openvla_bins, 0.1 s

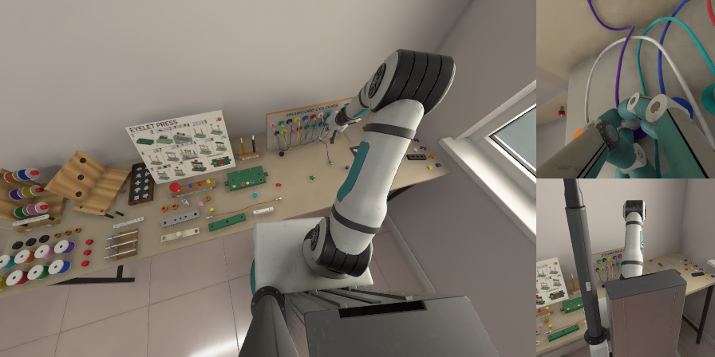R 335 -282 957, 2 -10 99, -33 -94 -9, 31, tips 0 28 100, 7 -7 144, 15 16 143, -13 16 143, -8 -7 144. Base. Camera 837, 0 -49 -87

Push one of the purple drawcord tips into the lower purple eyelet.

128 128 129 128 128 128 85 128 128 128 128 128 128 129 131 129 127 131 129 128 128 128 128 128 128
